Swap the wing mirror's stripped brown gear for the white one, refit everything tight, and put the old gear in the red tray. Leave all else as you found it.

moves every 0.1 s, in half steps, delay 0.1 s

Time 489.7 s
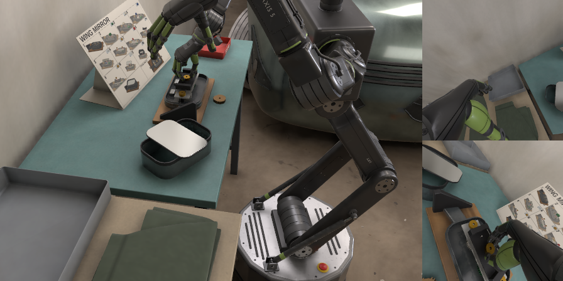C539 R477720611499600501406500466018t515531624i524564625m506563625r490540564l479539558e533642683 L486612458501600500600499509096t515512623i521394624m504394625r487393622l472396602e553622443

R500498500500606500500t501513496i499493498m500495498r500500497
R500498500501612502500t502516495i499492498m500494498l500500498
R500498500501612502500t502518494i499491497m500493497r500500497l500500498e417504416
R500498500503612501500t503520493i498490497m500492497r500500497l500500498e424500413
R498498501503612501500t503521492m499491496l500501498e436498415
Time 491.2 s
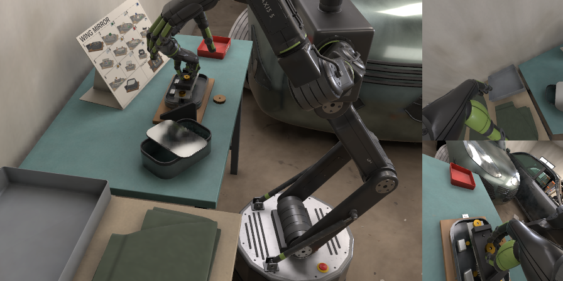C539 R477720610500600501590500543017t514531624i524564625m506563625r490543556l478542551e503646646 L486612457501600500600499509096t515512623i521394624m504394625r487393622l472396602e553622443

R500496504499614503500t504520493i498489496
R502498504498612501500
R502498504498614501500
R502496504499614503500
R501496502499612503500t503518494i498490497m500492497
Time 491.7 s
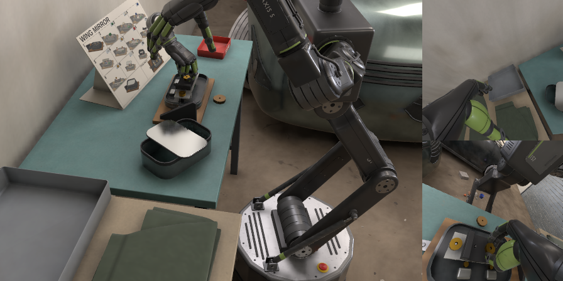C539 R477720611500600501582501443016t515531624i524563625m506562625r490543556l478542551e510649661 L486612457501600500600499509096t515512623i521394624m504394625r487393622l472396602e553622443

R501498502498614501500t501508498i499496499m500496499
R501498502498614501500t500499500i500501500m500501500
R501496502498580501500t500498500i500502500m500503500
R501496502496536502500t501496500i500504500m500504500
R500498500t501496500i500504500m500504500
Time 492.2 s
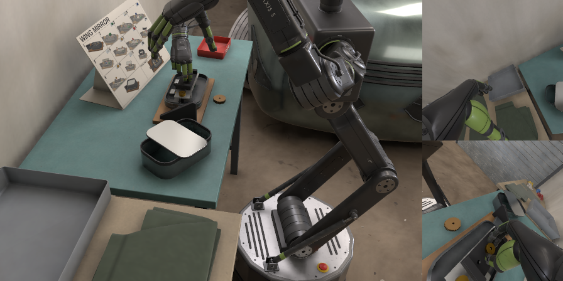C539 R477720611500600501510501401021t514529624i524566625m506565625r490543556l478542551e526648678 L487611458501600500600499509096t515512623i521394624m504394625r487393622l472396602e553622443

hold
R500498500501498502500t500498500i500501500r500498504l501498503
R501498502501466502500m500501500r500499503l500499503
R501498502500422500500t500499500r500498507l501498505
R499498498500396500500r500499504l500499503
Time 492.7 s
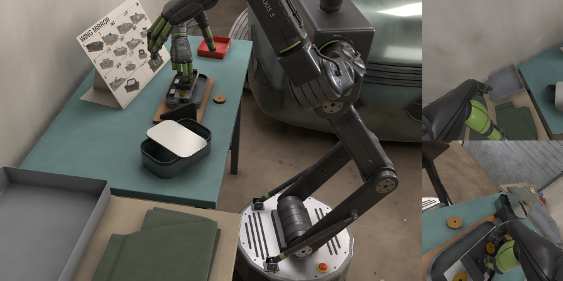C539 R477720611499600501526501403028t515525624i524569625m506569625r490542559l478540554e526649678 L486612458501600500600499509096t515512623i521394624m504394625r487393622l472396602e553622443

R498498496502390499500l500500502e430504421
R501498497502388499500r500500502l500500502
R502496499499388498500
R503498501501388497500r500500502e455496422
R503498501502388499500r500500502l501500501
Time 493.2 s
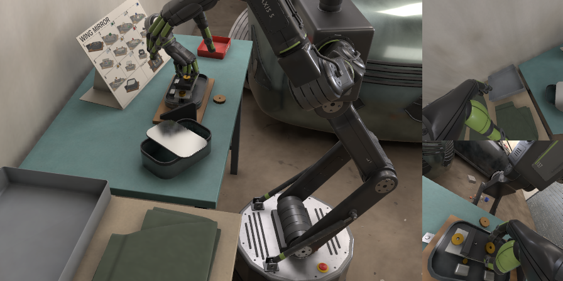C539 R477720611500600500596500472029t515525624i524569625m506569625r490541564l478540558e509651659 L486612457501600500600499509096t515512623i521394624m504394625r487393622l472396602e553622443

R501498502503388501500l501500501
R501498502502388499500
R501498502502388499500r500499501l500500501e486480464
R503498501500388500500
R503498501500388500500
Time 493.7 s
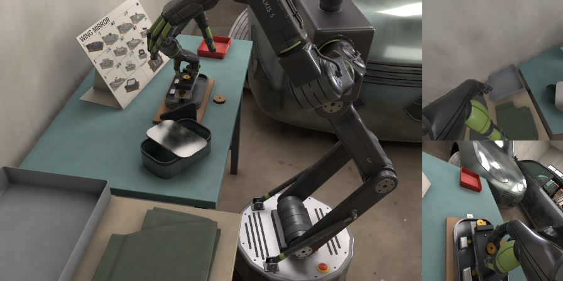C539 R477720610499600501572500569029t515525624i524569625m506569625r490540566l479539559e503647646 L486612457501600500600499509096t515512623i521394624m504394625r487393622l472396602e553622443

R503498503500390500500
R503498503500390500500e510468513
R503498503500390500500
R503498501502390499500
R501498502500390500500
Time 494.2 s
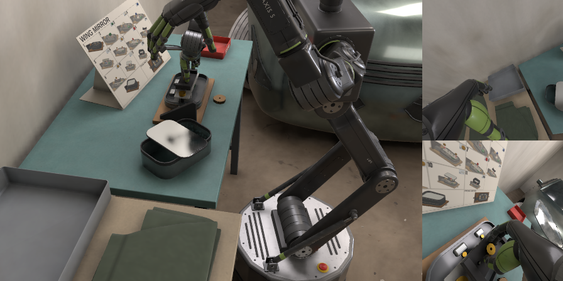C539 R477720610499600501476499597029t515525624i524569625m506569625r490540566l478539559e505640649 L486612457501600500600499509096t515512623i521394624m504394625r487393622l472396602e553622443

R503500503499390498500e540492570
R503498503499390498500t500502500i500498500m501498500e553510586
R503498501499390498500t500504500i500495500m501495500e569530601
R502498504498390501500
R502498504498394501500t500504500i500495500m500495500
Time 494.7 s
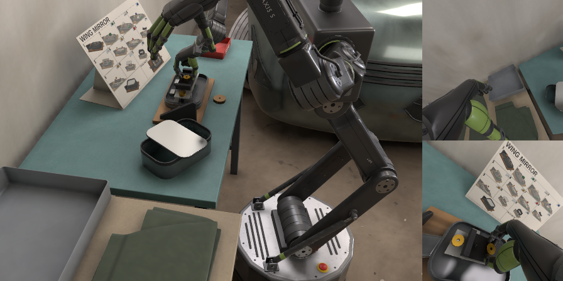C539 R477720610500600501404500529023t515527624i524566625m507566625r490540566l478539559e517640668 L486612457501600500600499509096t515512623i521394624m504394625r487393622l472396602e553622443

R502500504498400501500t500499500i500495500m500495500
R499500503498420501500t500502499i500498499m500498499
R501498502497460499500t501510497i499495498m499496498r500501498l501500498
R501498502497490499500t502519494i498491497m499493496r500500497
Rt502521494i498489497m499491496l501500497
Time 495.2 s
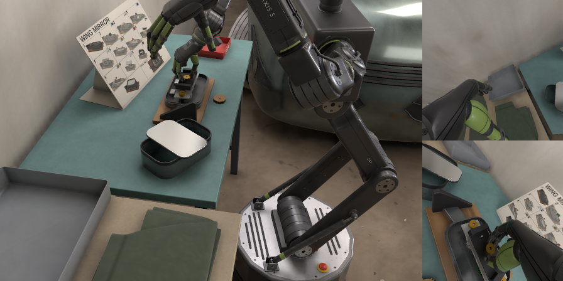C539 R477720611499600501407500463019t515530624i524564625m506562625r490540565l479539559e533641682 L486612458501600500600499509096t515512623i521394624m504394625r487393622l472396602e553622443

Rt501518495m500492497r500500497
R500498500500522500500t501513496i499492497m500495498r500500497l501500498e489512494
R500498500500564500500t501513496r500500497l500500498e468534481
R501498502500598500500i499492498r500500497l500500498
R501498502501612502500t502514496m500494498l500500498
